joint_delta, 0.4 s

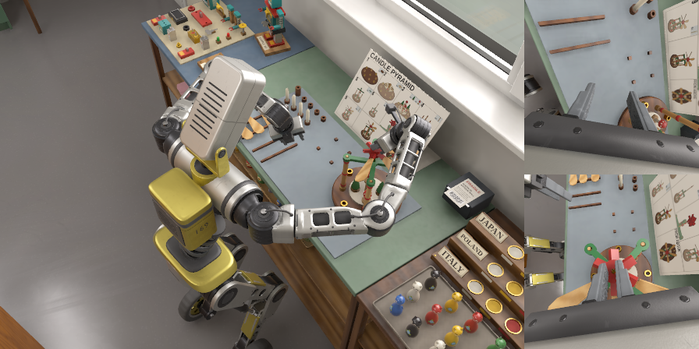R joints 92 46 -73 70 116 -90 -59, 535 -209 285, 2 58 -82, 100 -4 0, 13. L joints 93 25 -89 116 69 -96 145, 425 57 185, 41 8 -91, 76 -59 29, 52. Torso joints 362. Base. Camera -423 -808 1508, 39 49 -78, 75 -66 -4

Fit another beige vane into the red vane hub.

R504498495496502498500501 L484626451532498491491500 T496 B500500500
